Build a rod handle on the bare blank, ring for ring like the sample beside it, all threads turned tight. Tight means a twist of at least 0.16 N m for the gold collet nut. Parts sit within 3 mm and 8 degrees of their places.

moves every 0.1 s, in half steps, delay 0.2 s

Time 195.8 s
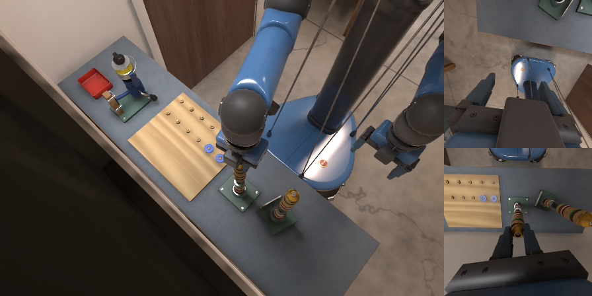C567 R500657308500600500585500447025e526611383 L583671313500600500428500569094e632633374

hold
R501504501500544500500
R501504501500588500500
R500504500500602500500
R500504500500602500500
R501504501500602500500
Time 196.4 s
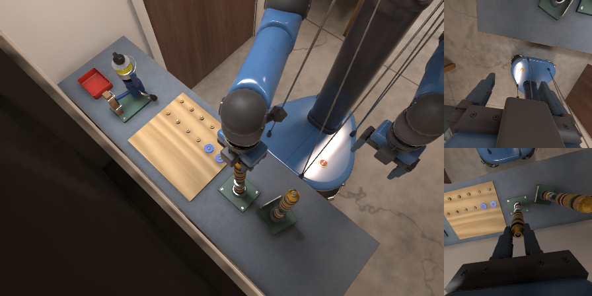C567 R500657308500600500564500423025e526611383 L583671313500600500428500569094e632633374

R501504501500604500500
R501504501501604499500
R501504501500604500500
R500504503500604500500
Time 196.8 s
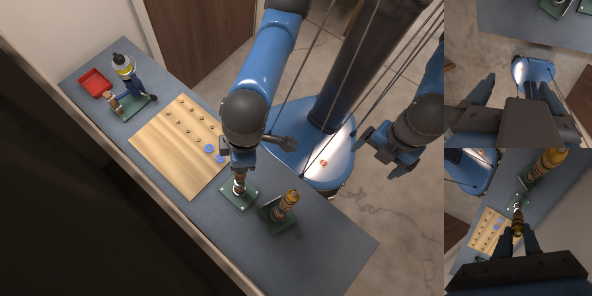C567 R500657308499600500492500400025e526611383 L583671313500600500428500569094e632633374

R500504503500604500500
R500504503500604500500
R502502504500604500500
R502502504500604500500
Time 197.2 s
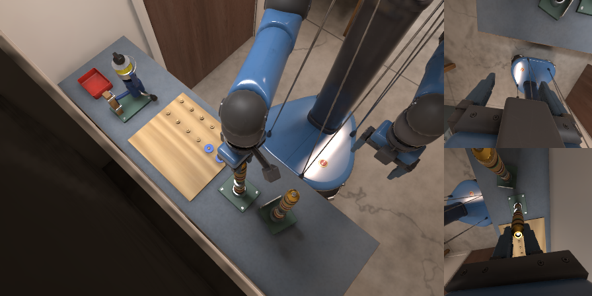C567 R500657308500600500424500435025e526611382 L583671313500600500428500569094e632633374

R502502504500596500500
R502502504500560500500
R502502504501522499500
hold
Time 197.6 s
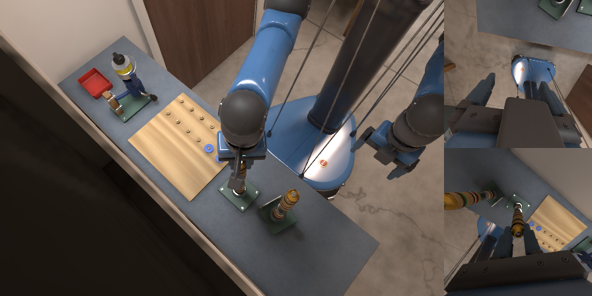C567 R500657308500600500400500505025e526611383 L583671313500600500428500569094e632633374

hold
R503502503503500500510
R503502503503500500509
hold
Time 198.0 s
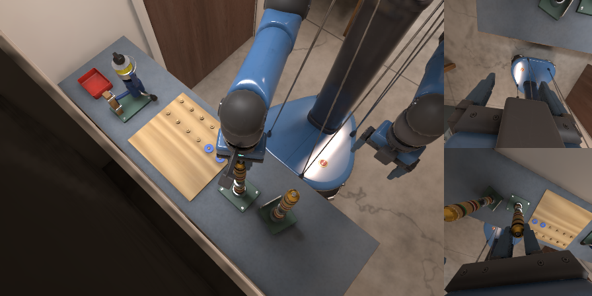C567 R500657308500600500401500515025e526611383 L583671313500600500428500569094e632633374

R502502504500500500500
R501500501500476500500
R500498500500436500500
R499498499500408500500
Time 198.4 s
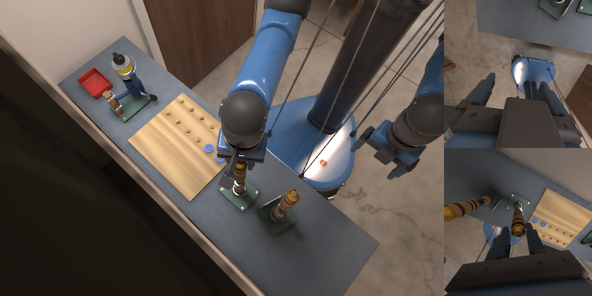C567 R500658308500600501401500515034e526611383 L583671313500600500428500569094e632633374

R500498500500398500500
R500498500499396499500
R500500500500396500500
R500500500500398500500
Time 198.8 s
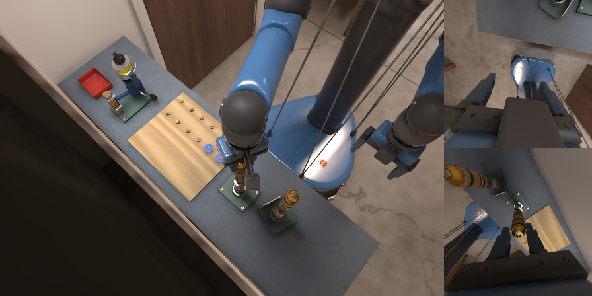C567 R500658308500600500411500455034e527611383 L583671313500600500428500569094e632633374

R501498501501398499500
R500498500501396499500
R500500500500396500500
R500500500500398500500
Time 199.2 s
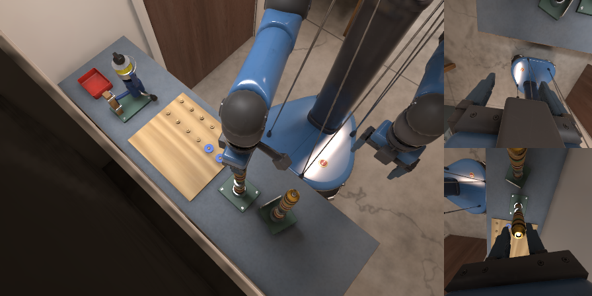C567 R500658308500600500469500405034e526611383 L583671313500600500428500569094e632633374

R500500500500398500500
R500498500500396500500
R501498501500396500500
R501500501500398500500
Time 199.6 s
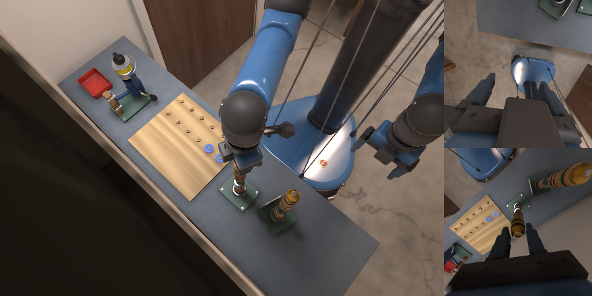C567 R500658308500600500545500411034e526611382 L583671313500600500428500569094e632633374

R500500500501398499500
R500500500501396499500
R500498500500396500500
R499500501500398500500
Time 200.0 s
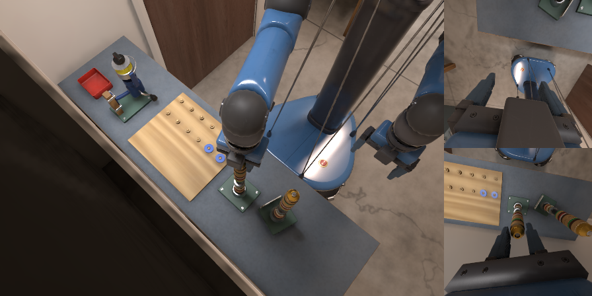C567 R500658308500600501595500469034e526611382 L583671313500600500428500569094e632633374

R500498500500398500500
R500498500500398500500
R500500500500398500500
R500500500500396500500
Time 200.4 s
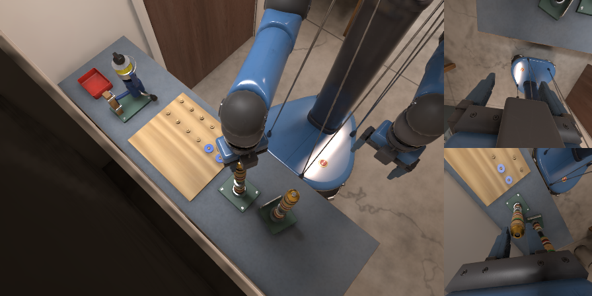C567 R500658308500600501589500546034e526611382 L583671313500600500428500569094e632633374

R501500501500396500500
R501498501500398500500
R500498500500398500500
R500498500500396500500
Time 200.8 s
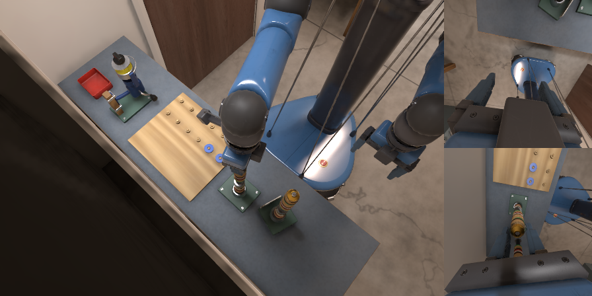C567 R500658308500600500530500595034e526611383 L583671313500600500428500569094e632633374

R500500500501396499500
R500500500501398499500
R500500500499398499500
R500500500499420499500
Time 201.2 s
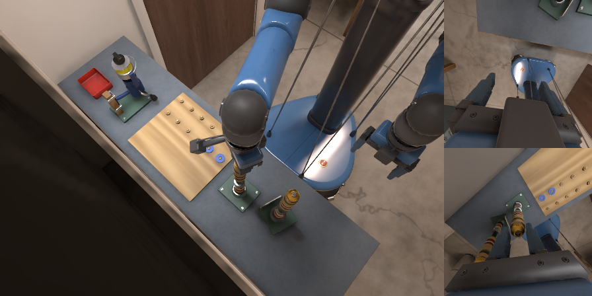C567 R500657308500600501454499589034e526611382 L583671313500600500428500569094e632633374

R499498501500462500500
hold
hold
hold
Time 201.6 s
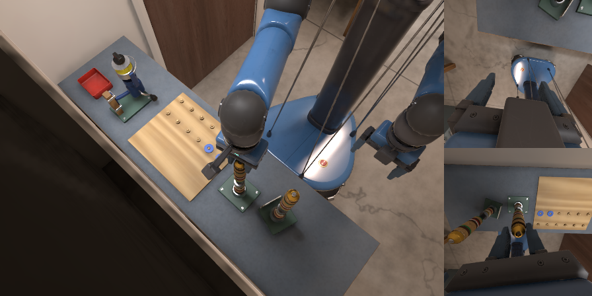C567 R500657308500600500414500551034e526611382 L583671313500600500428500569094e632633374

R500500500500500500487
hold
hold
hold
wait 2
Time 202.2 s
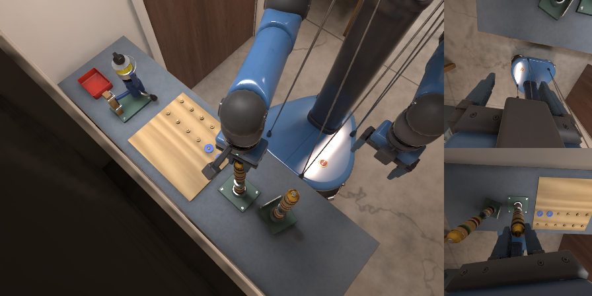C567 R500657308500600500414500551026e526611382 L583671313500600500428500569094e632633374

R501500501500524500494
R501500501500566500500
R501500501500594500500
R501500501500600500500
